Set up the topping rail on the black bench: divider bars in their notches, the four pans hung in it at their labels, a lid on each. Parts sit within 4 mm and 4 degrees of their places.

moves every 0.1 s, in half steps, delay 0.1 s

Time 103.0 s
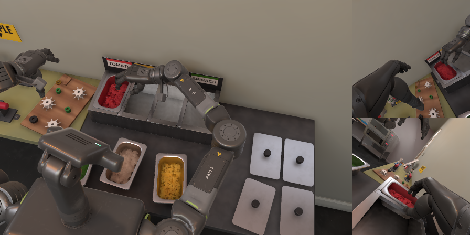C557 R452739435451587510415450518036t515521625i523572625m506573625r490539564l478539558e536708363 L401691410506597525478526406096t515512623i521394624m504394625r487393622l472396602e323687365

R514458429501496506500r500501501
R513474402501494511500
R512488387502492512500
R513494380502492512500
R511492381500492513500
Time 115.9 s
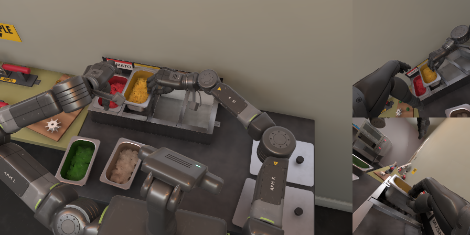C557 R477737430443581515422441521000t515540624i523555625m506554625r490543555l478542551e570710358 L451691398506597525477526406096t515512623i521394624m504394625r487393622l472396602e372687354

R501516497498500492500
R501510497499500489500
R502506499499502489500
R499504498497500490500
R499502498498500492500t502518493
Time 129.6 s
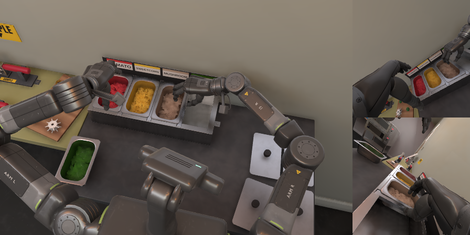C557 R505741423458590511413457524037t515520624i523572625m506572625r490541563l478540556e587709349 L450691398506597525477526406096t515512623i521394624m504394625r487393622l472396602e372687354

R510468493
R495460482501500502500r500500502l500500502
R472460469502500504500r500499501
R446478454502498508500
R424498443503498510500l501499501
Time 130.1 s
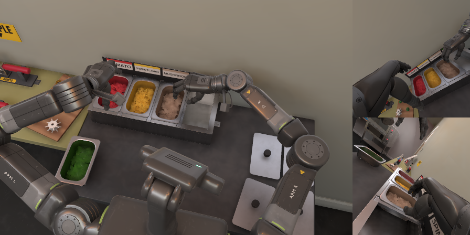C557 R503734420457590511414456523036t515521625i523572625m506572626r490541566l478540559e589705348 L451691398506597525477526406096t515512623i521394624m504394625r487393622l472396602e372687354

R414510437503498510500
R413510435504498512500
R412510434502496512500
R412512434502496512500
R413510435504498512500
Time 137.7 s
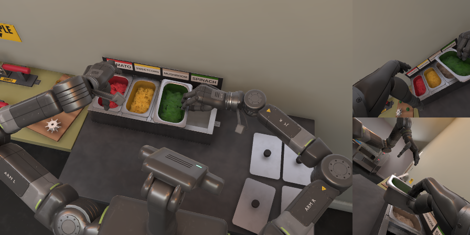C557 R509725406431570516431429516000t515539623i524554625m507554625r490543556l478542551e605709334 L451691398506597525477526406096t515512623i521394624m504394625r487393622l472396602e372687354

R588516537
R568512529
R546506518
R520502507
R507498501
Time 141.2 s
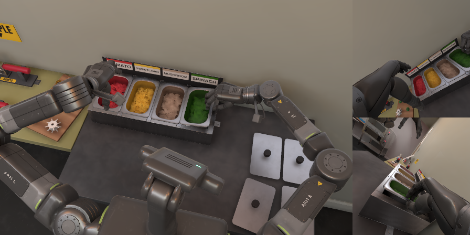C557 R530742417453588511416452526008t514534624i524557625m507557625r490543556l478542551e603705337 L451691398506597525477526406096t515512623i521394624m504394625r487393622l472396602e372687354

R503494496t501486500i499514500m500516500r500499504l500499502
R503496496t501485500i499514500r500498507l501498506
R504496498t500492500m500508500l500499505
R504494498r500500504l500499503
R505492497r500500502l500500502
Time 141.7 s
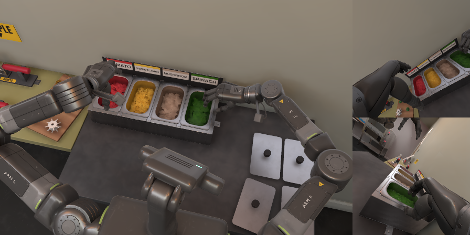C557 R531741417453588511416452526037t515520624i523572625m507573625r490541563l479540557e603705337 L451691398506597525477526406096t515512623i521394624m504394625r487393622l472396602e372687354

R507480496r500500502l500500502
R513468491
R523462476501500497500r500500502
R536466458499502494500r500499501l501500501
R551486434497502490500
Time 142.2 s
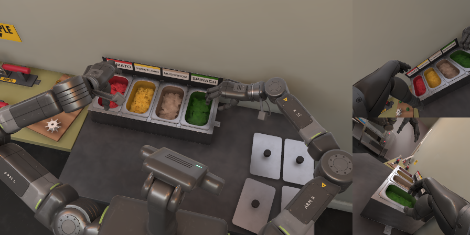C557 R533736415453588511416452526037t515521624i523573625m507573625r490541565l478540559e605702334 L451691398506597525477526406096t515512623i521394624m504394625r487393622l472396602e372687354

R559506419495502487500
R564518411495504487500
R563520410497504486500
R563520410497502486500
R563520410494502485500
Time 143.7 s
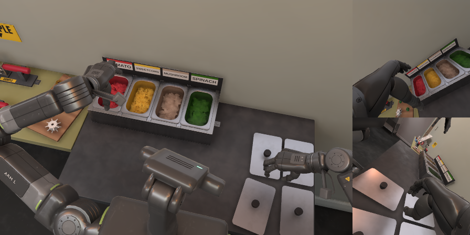C557 R582750348488599504408488537037t515521624i523573625m507573625r490540566l479540559e624710263 L451691398506597525477526406096t515512623i521394624m504394625r487393622l472396602e372687354

R558520417494502485500e475542423
R552518424495502487500
R541512442497502490500
R528508460496502493500
R515504481498500496500
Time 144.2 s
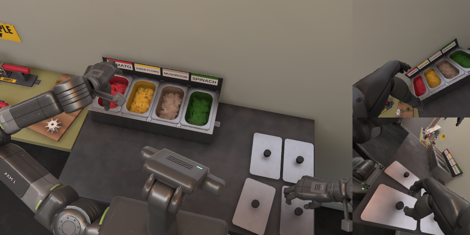C557 R595754330498600501408498539037t515521624i523573625m507573625r490540566l479540559e619718248 L451691397506597525477526406096t515512623i521394624m504394625r487393622l472396602e372687354

R503500494
hold
hold
hold
hold
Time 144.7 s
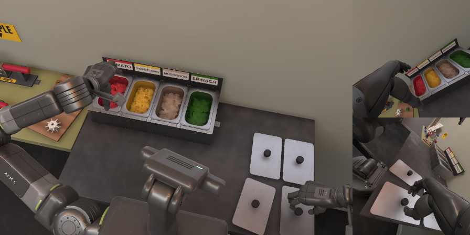C557 R597755328500600500408500539037t515521624i523573625m507573625r490540566l479540559e618718246 L451691398506597525477526406096t515512623i521394624m504394625r487393622l472396602e372687354

hold
R497500504
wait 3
R498512501
R498524501
R499530498
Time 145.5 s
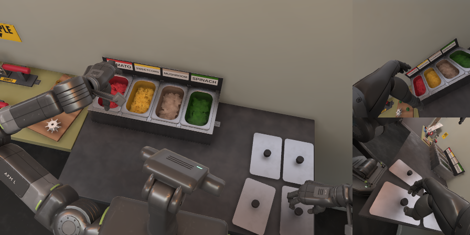C557 R597757328500600500408500540037t515521624i523573625m507573625r490540566l479540559e618718246 L451691397506597525477526406096t515512623i521394624m504394625r487393622l472396602e372687354

R499526498
R500520500
R498514501
hold
R498500501499500498500
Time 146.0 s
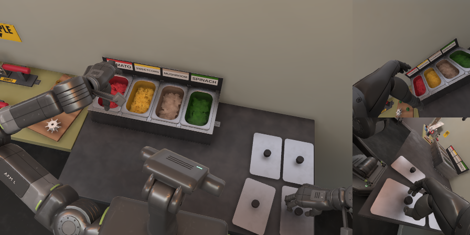C557 R597762328500600500408499539037t515521624i523573625m507573625r490540566l479540559e618718246 L451691398506597525477526406096t515512623i521394624m504394625r487393622l472396602e372687354

R500498500
hold
hold
Rt500504500i500495500m500495500
hold
Ri500495500m500495500
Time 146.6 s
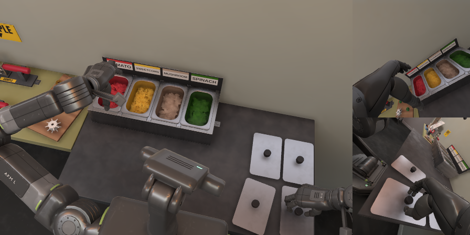C557 R597763328500600500408500539033t515522624i523571625m507571625r490540566l479540559e618718246 L451691398506597525477526406096t515512623i521394624m504394625r487393622l472396602e372687354

Rt500503500i500495500m500495500
Rt500503500i500495500m500495500
Ri500495500m500495500
Rt500503500i500495500m500495500
Rt500503500i500495500m500495500
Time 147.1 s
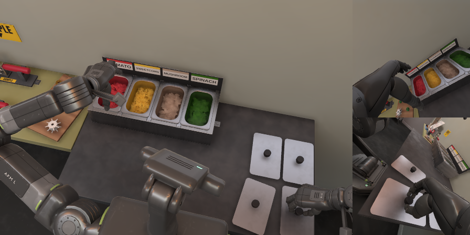C557 R597763328500600500408500539021t515527624i524563626m507563625r490540566l479540559e618718246 L451691398506597525477526406096t515512623i521394624m504394625r487393622l472396602e372687354

Rt500499500i500499500m500495500
Rt500501500i500498500m500499500
Rt500509498i499495498m499497498r500500499l500500499
Rt501518496i499492497m499495497r500500497l500500497
Ri499492497m499494497
Rt502516496i499491498m500494498r500500497
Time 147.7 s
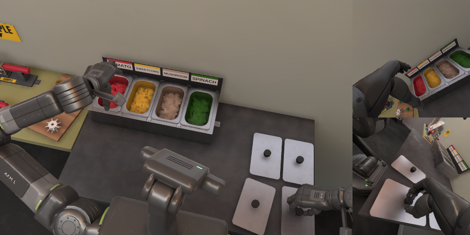C557 R597763328500600500408500539018t515527624i524561625m506560625r490540565l479540558e618718246 L451691398506597525477526406096t515512623i521394624m504394625r487393622l472396602e372687354

R498490501i498490497m500493497r500500497l501501498
R496478502t502516495l501501498
R489468513r500500497l500501498
R473468530t502517495r500500497l500500498
R455468551t502518494i498489496m500493497l500500498
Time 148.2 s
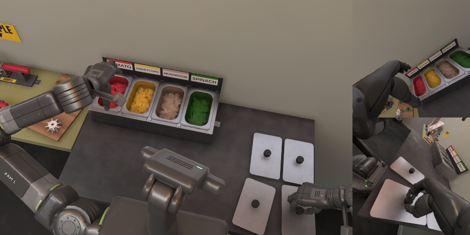C557 R596759329500600500408500539016t515528624i524561626m506559625r490540561l479541555e618717247 L451691397506597525477526406096t515512623i521394624m504394625r487393622l472396602e372687354

R440470566t503520494i498488496m500492497r500501497l500500498
R432470577t503521493m500491496l500501498
R428470582
R428470582r499501499l500501499
R429470579e509454602
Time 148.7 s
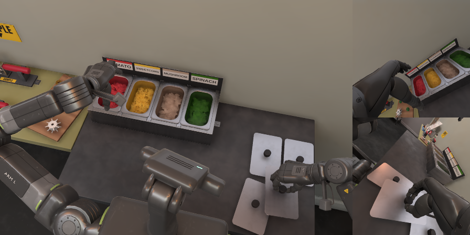C557 R580751348501600499408501539016t515529624i524561626m507559625r491541557l478541552e625707271 L451691398506597525477526406096t515512623i521394624m504394625r487393622l472396602e372687354

R429468579e500450602
R428468582i497487495r500502499e491448602 Le498498496
R430470581e484452602
R430468581
R429466579503502501500
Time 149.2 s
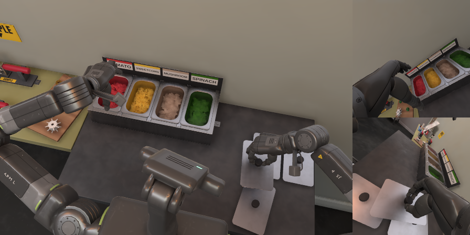C557 R564745366501600499408501539016t515529624i524561626m507559625r490543556l478542551e624697292 L451692398506597525477526406096t515512623i521394624m504394625r487393622l472396602e372687353

R428470577
R430470576
R429468579
R430472581
R428476582
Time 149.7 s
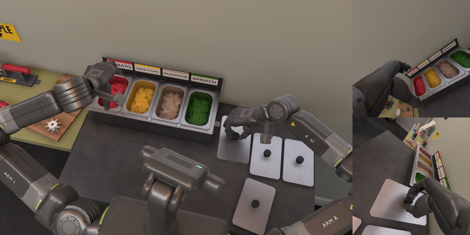C557 R546737387500600500408500540016t515529624i524561626m507559625r490543556l478542551e614688317 L451691398506597525477526406096t515512623i521394624m504394625r487393622l472396602e372687353

R429484579
R427490580
R431502578
R434508576
R445510563
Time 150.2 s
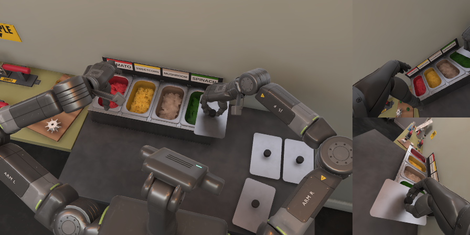C557 R528735408500600500408500540016t515529624i524561626m507559625r490543556l478542551e596685338 L451691398506597525478526406096t515512623i521394624m504394625r487393622l472396602e372687353

R460508544
R479504525
R493500508
hold
hold
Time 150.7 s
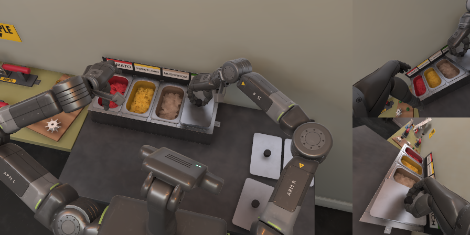C557 R518737419500600500408500540016t515529624i524561626m507559625r490543556l478542551e585687347 L450691398506597525478526406096t515512623i521394624m504394625r487393622l472396602e372687353

hold
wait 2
R503496496
R504496495
Rm499492497
hold
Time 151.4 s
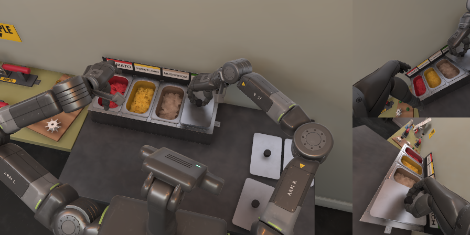C557 R519737419500600500408500540016t515529624i524561626m507559625r490543556l478542551e585687347 L450691398506597525477526406096t515512623i521394624m504394625r487393622l472396602e372687353

hold
R504506503498504501500
R503514505499508503500
R503520505499506503500
R501518502
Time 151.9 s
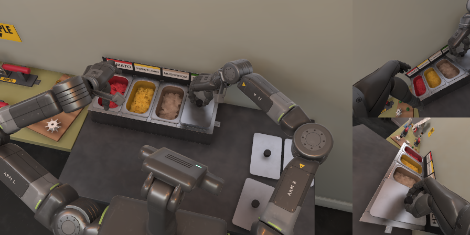C557 R519739420499600500410499543016t515529624i524561626m506559625r490543556l478542551e586688347 L450691398506597525477526406096t515512623i521394624m504394625r487393622l472396602e372687353

R502514499
R501508497
R502502499
R500500500
R499500498
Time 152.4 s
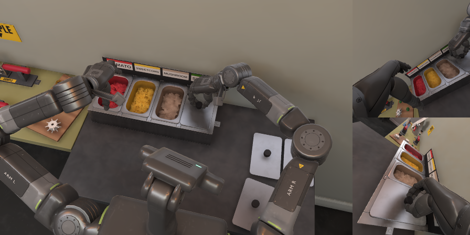C557 R519742420499600499410499543016t515529624i524561626m506559625r490543556l478542551e586690348 L450691398506597525477526406096t515512623i521394624m504394625r487393622l472396602e372687353

R501502497
hold
hold
Rt501511497i499493498m500496498
R501498497t500501500i500499500m500499500
R501496497t500499500i500501500m500501500
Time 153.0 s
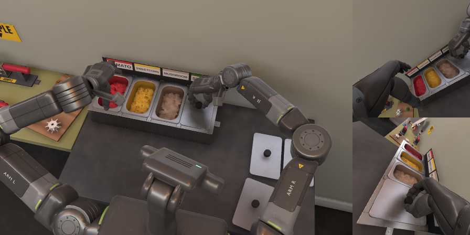C557 R519742420499600500410499543017t515528624i524561626m506559625r490543556l478542551e585690348 L450691398506597525477526406096t515512623i521394624m504394625r487393622l472396602e372687353

R501494497t500499500i500502500m500502500
R501492497t500499500i500502500m500503500
R501490497t500498500i500503500m500503500
R501478497t500492500i500510500m500511500r500499504l500498502
R505464497l500499503e497480495
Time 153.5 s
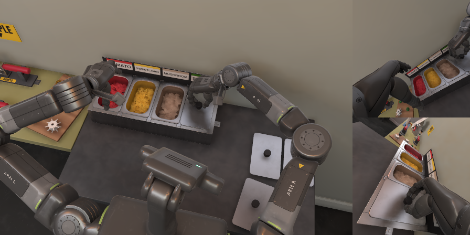C557 R519740420499600499410499543026t515524624i524566626m506564625r490543556l478541552e585689348 L451691398506597525477526406096t515512623i521394624m504394625r487393622l472396602e372687353

R525458487t500496500i500507499m500508500r500498507l501498506
R547464473
R576476459500498500500t500501500m500501500r500500504l500500503
R593490450t500501500r500500502l500500502
R603504447r500500502l500500502
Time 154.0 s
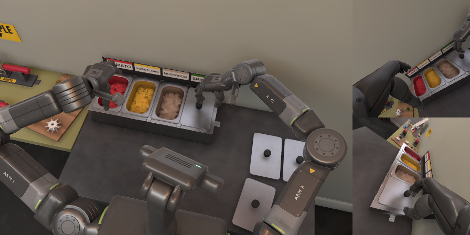C557 R532733413499600500410499543037t515520624i524573625m506572625r490541564l478540558e596686339 L451691398506597525477526406096t515512623i521394624m504394625r487393622l472396602e372687353

R602514445
R600522446500498500500
R600526446r500499501
R600528449499498498500
R601530448
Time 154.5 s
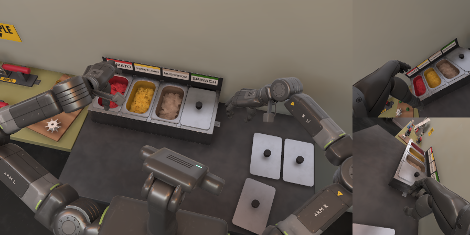C557 R555738401499600500409499542037t515520624i524573625m506573625r490540566l478540559e609690325 L451691398506597525477526406096t515512623i521394624m504394625r487393622l472396602e372687353

R599530447
R597528448500498500500e535518434
R597528448e530518437
R598528450
R599530447
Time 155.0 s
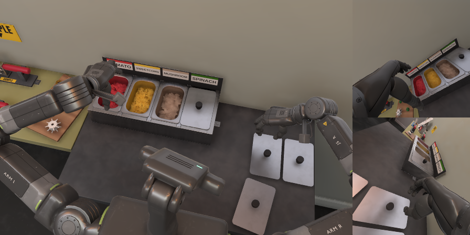C557 R580746389499600500409499541037t515520624i524573625m506573625r490540566l478540559e620696308 L451691398506597525477526406096t515512623i521394624m504394625r487393622l472396602e372687353

R598530450499498498500
R593528450
R585524455
R566518462
R546512475
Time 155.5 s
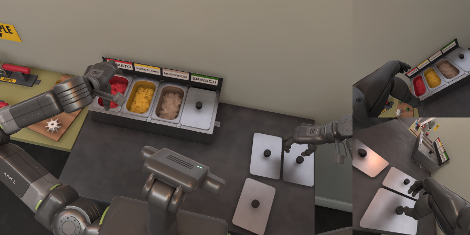C557 R605754376499600500408499540037t515520624i524573625m506573625r490540566l478540559e624703293 L451691398506597525477526406096t515512623i521394624m504394625r487393622l472396602e372687353

R523506488
hold
hold
hold
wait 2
R496496500
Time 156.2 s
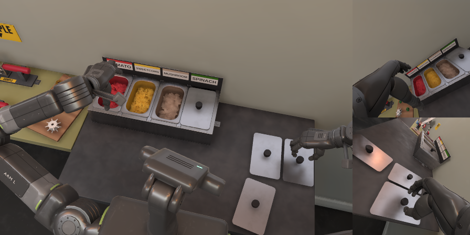C557 R608755374500600500408500540037t515520624i524573625m506573625r490540566l478540559e625704292 L451691398506597525477526406096t515512623i521394624m504394625r487393622l472396602e372687353

hold
hold
hold
R496512497500498500500
R496524497
R499530498
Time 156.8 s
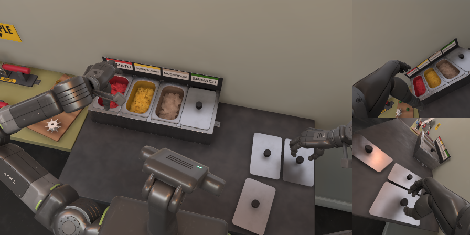C557 R608757374500600500408500539037t515520624i524573625m506573625r490540566l478540559e625704292 L451691398506597525477526406096t515512623i521394624m504394625r487393622l472396602e372687353

R499526498
R499520498
R499512498
R499506498
hold
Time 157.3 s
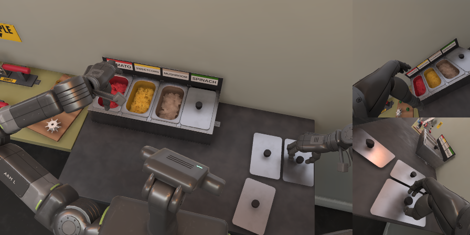C557 R608762374500600500408500539037t515520624i524573625m506573625r490540566l478540559e625705293 L451691398506597525477526406096t515512623i521394624m504394625r487393622l472396602e372687353

hold
hold
Rt500505500i500496500m500495500
hold
Rt500505500i500496500m500495500
Rt500504500i500496500m500495500
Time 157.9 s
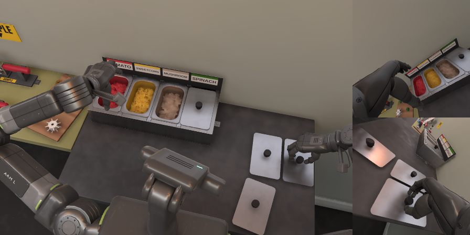C557 R608763374500600500408500539029t515525624i524570625m506568625r490540566l478540559e625705293 L451691398506597525477526406096t515512623i521394624m504394625r487393622l472396602e372687353

Rt500504500i500496500m500495500
Rt500504500i500496500m500495500
Rt500504500i500496500m500495500
Rt499500500i500496500m500497500
Rt500499500i500496501m500500499
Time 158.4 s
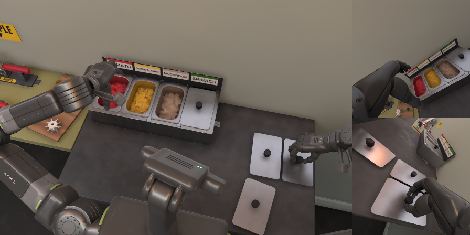C557 R608763374500600500408500539020t515528625i524564625m506562626r490540566l478540559e625705293 L451691398506597525477526406096t515512623i521394624m504394625r487393622l472396602e372687353

Rt500505499i499499500m500497499
Rt501515496i499497498m500494497r500501498l501500499
Rt502518495i499495498m500492498r500500497l501500497
R497490499i499494498m500492497
R496474500t501515496i499493498r500500497
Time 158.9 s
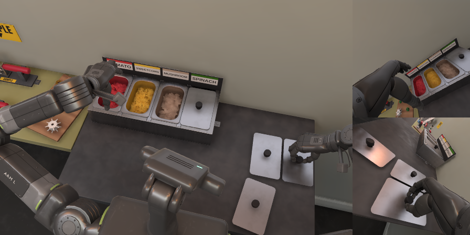C557 R607762375500600500408500539017t516530624i524564625m506562626r490540563l479540557e625705293 L451691398506597525477526406096t515512623i521394624m504394625r487393622l472396602e372687353

R484462504r500500497l500500498
R462458514l500500498
R437456527t501515495m499491496r500500497l500500498e494480523
R418452537t501518494i498492497m499490495l500501498e490472537
R406448541t501520493i498490497m499489495r500501497l500501498
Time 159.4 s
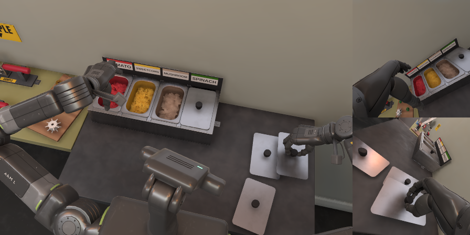C557 R599754378500600500408500539017t516530624i524563625m506561625r490540560l479540554e624703295 L451691398506597525477526406096t515512623i521394624m504394625r487393622l472396602e372687353

R402448541l500501498
R400452542t501520493l500501498
R400454542r499501498
R401458544
R399460545e466468564
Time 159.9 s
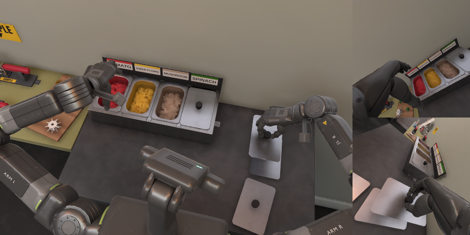C557 R572741391500600499408500539016t516531624i524564625m506561625r490541556l478541551e618695311 L451691398506597525477526406096t515512623i521394624m504394625r487393622l472396602e372687353

R401462544r500502499e460464565
R400464542 Le500506504
R400462542
R406468541
R420470534
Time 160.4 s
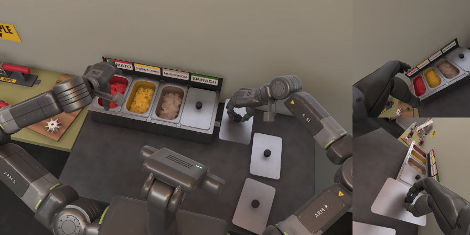C557 R549733401500600499408500539016t516531624i524564625m506561625r490543556l478541551e609688325 L451692398506597525477526406096t515512623i521394624m504394625r487393622l472396602e372687354

R442478522
R466484513
hold
hold
hold
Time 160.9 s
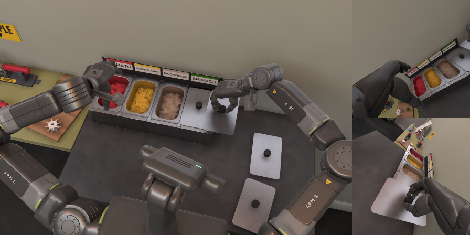C557 R538729406500600500408500539016t516531624i524564625m506561625r490543556l478541551e601685333 L451691398506597525477526406096t515512623i521394624m504394625r487393622l472396602e372687354

hold
R501498497t500520494
hold
hold
R503498496
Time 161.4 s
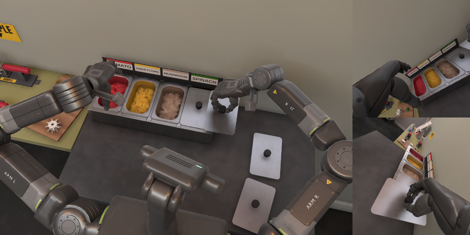C557 R538730406500600500408500539016t515531624i523563625m506561625r490543556l478541551e601685333 L451691398506597525477526406096t515512623i521394624m504394625r487393622l472396602e372687354

hold
hold
hold
B500501500
B500507500
B500519500
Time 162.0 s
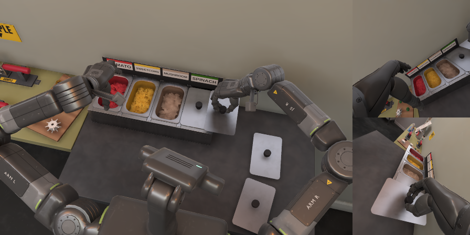C557 R538730406500600500408500539016t515531624i523563625m506561625r490543556l478541551e600685333 L450691398506597525477526406096t515512623i521394624m504394625r487393622l472396602e371687354

B501532500
B501544499
B501552499
R497498499 B501557500
B501557500
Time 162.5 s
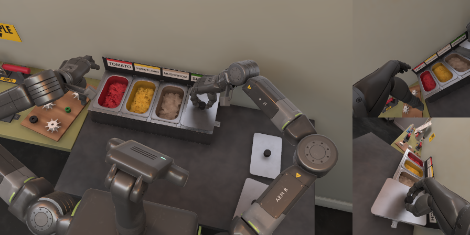C557 R518730411500600500408500539016t515531624i523563625m506561625r490543556l478541551e583685338 L430692403506597525477526406096t515512623i521394624m504394625r487393622l472396602e354688358

B501554500
B501548499
B501539500
B501528500
B500514500
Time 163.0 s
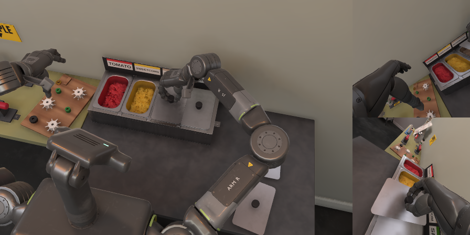C557 R491730418500600500408501539016t515531624i523563625m506561625r490543556l478541551e555685345 L403692410507597525477526406096t515512623i521394624m504394625r487393622l472396602e326687366

hold
hold
hold
hold
hold
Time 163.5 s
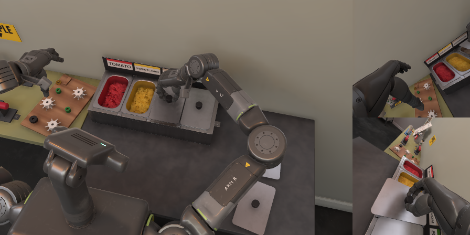C557 R492730418500600500408500539016t515531624i523563625m506561625r490543556l478541551e554685345 L404691410506597525477526406096t515512623i521394624m504394625r487393622l472396602e325687366

hold
hold
hold
R504510507
R503524519
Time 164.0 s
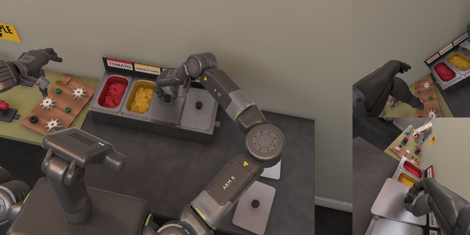C557 R491730419500600500408500539016t515531624i523563625m506561625r490543556l478541551e554685345 L403691410506597525477526406096t515512623i521394624m504394625r487393622l472396602e325687366

R505540531500502500500
R507546535
R507542526
R504528512
R501516502
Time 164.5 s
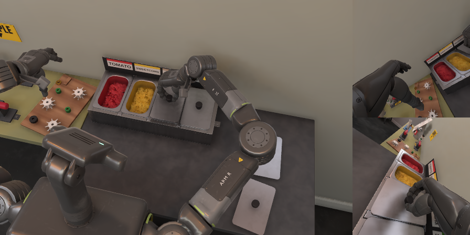C557 R492741426500600499408500540016t515531624i523563625m506561625r490543556l478541551e551691350 L403691410506597525477526406096t515512623i521394624m504394625r487393622l472396602e325687366

R501508497
R501504497
R500502500
hold
R499500498
